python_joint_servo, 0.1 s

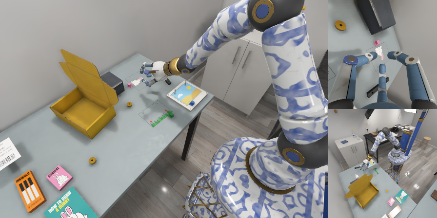R joints 21 36 4 112 -42 -25 84, 671 -123 114, 81 5 -59, 35 -85 40, 29, tips 0 -23 146, 20 11 146, -19 11 146. Torso joints 556. Base. Camera 256 359 651, 33 -53 -78, -84 -55 2
arm.servo_j([0.373, 0.631, 0.062, 1.953, -0.730, -0.441, 1.469])
arm.gripper.move(0.029)
arm.move_thumb(0.000, -0.023, 0.146)
arm.move_index(0.020, 0.011, 0.146)
arm.move_middle(-0.019, 0.011, 0.146)
torso.move(0.556)
base.move(0.000, 0.000, 0.000)

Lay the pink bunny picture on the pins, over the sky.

arm.servo_j([0.032, 0.728, -0.166, 1.794, -0.160, -0.335, 1.303])
arm.move_thumb(0.000, -0.022, 0.146)
torso.move(0.555)
